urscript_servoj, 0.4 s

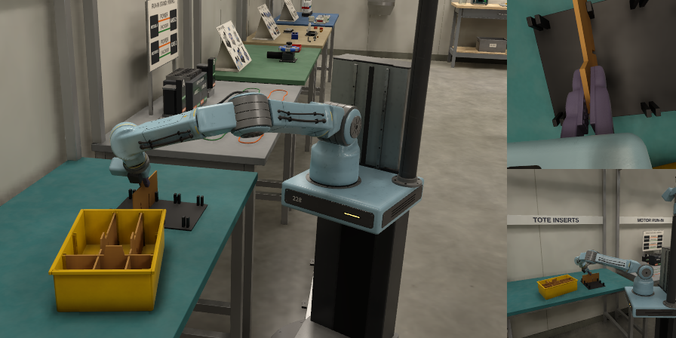R joints 0 74 -66 78 -126 -84 121, 493 -363 96, -52 -26 -81, -44 90 0, 3. Torso joints 583. Camera 1589 809 719, -76 -55 -34, -59 80 3
servoj([-0.0081, 1.2890, -1.1523, 1.3564, -2.1907, -1.4727, 2.1045])
rq_move(244)
set_torso([0.583])

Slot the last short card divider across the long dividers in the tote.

servoj([-0.0140, 1.2237, -1.1861, 1.3442, -2.2054, -1.5482, 2.1142])
rq_move(255)
